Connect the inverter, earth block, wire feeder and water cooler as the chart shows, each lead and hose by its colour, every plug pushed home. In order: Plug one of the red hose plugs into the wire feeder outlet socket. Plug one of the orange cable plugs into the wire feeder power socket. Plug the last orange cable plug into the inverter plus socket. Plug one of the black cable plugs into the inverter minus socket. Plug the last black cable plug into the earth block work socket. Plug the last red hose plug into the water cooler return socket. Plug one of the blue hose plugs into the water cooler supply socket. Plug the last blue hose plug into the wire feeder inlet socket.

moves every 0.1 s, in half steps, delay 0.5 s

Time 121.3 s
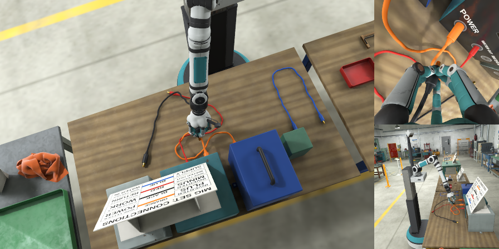C570 R481841360493593464400493500016t500488645i507498643m506509645r485520645l475491646e496692429

R516500509498498505500r505482491l519512489
R516498509500498506500
R533498514497498510500
R558500519490496514500i487504491l518512489
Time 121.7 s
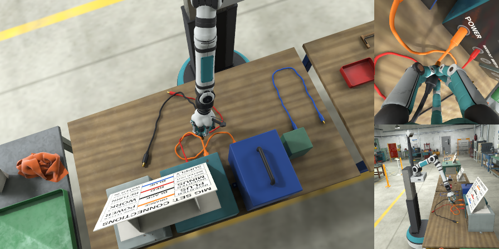C570 R485841361489593464401488498016t500488645i507498643m506509645r485520645l475491646e499691428

R578500523485492516500
R590498527477490513500
R597498529470488506500
R597498529468488494500
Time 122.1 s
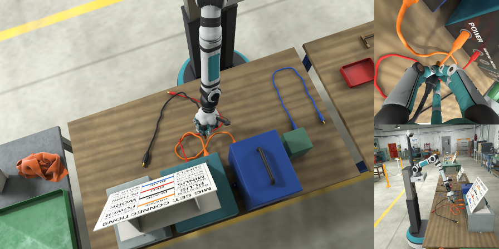C570 R489841362485592463401483498016t500488645i507498643m506509645r485520645l475491646e504691428

R590500527469488486500
R580500522473488478500
R570502517477490472500
R564504511480492467500m491486489r505481490l518513489
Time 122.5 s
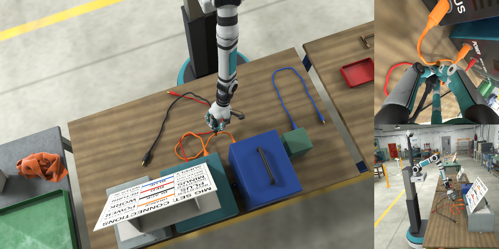C570 R506841367480584449404473495016t500488645i507498643m506509645r485520645l475491646e519691428

R557508505481494466500
R545514490481496466500
R534520477483496466500
R521524469483498466500
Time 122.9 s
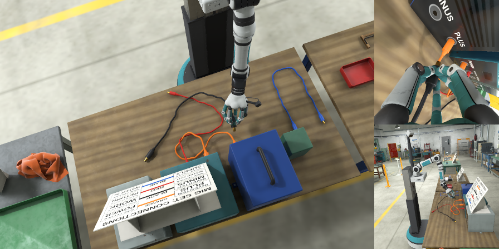C570 R526841371494572431402483491016t500489645i507498643m506509645r485520645l475491646e527695427

R511524464484500467500
R506524464489500476500
R504520464493500488500
R503512478498502494500
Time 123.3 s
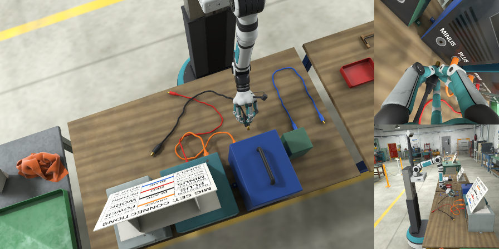C570 R539843370514561422401507488016t500489645i507498643m506509645r485520645l475491646e528705424

hold
R498498501500500500500
Rt499510494m491486490r505480490l518514489
hold
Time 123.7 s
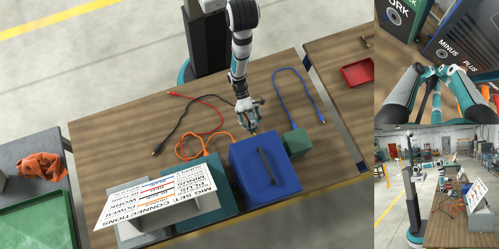C570 R542848363526549417404526486016t500489645i507498643m506509645r485520645l475491646e525717420

R499498496497502499500
R501498491
R502496489497502499500
R500496487495502498500
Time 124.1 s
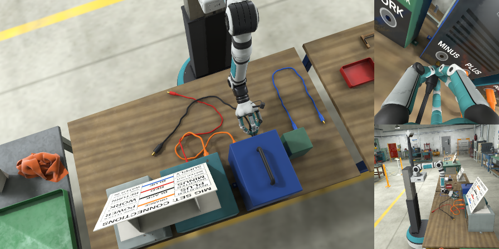C570 R543849360526548416405527486016t500489645i507498643m506509645r485520645l475491646e525717420

R500498489
R500498489
R502496489t499510494m492486490r504480490l517514489
R501498491
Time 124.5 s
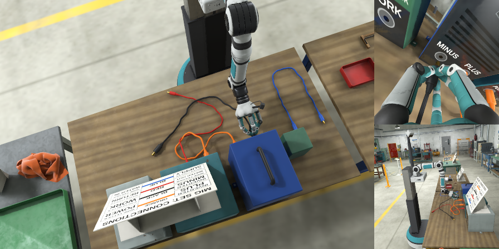C570 R543849359526547416405527486016t500489645i507498643m506509645r485520645l475491646e526718420

R502498493
R501498496
R502498493
R502498493
